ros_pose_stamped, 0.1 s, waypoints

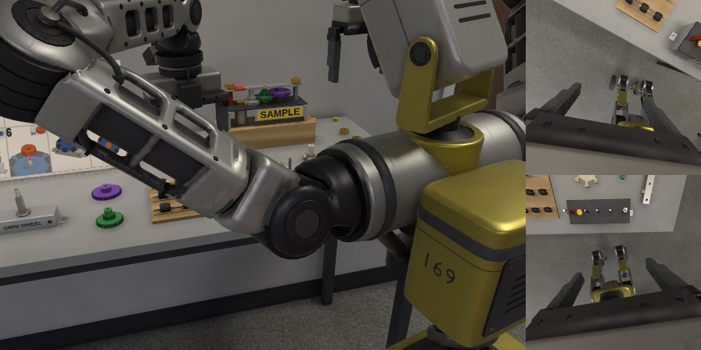R 327 -98 335, 0 0 -100, 0 -100 0, 110. L 316 251 256, 0 0 -100, 0 -100 0, 110. Base. Camera -323 440 542, 79 -40 -46, -46 -89 0
right_pose: {position: {x: 0.3267, y: -0.0978, z: 0.3348}, orientation: {x: -1.000, y: 0.000, z: 0.000, w: 0.000}}
right_gripper: {position: 0.1100}
left_pose: {position: {x: 0.3159, y: 0.2515, z: 0.2559}, orientation: {x: 1.000, y: 0.001, z: 0.000, w: 0.000}}
left_gripper: {position: 0.1100}
base: {forward: 0.0000, left: 0.0000, turn_left: 0.000}

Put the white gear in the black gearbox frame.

right_pose: {position: {x: 0.3264, y: -0.0973, z: 0.3349}, orientation: {x: -1.000, y: 0.000, z: 0.000, w: 0.001}}
left_pose: {position: {x: 0.3162, y: 0.2510, z: 0.2563}, orientation: {x: 1.000, y: 0.001, z: 0.000, w: 0.000}}
base: {forward: 0.0106, left: -0.0001, turn_left: 0.045}
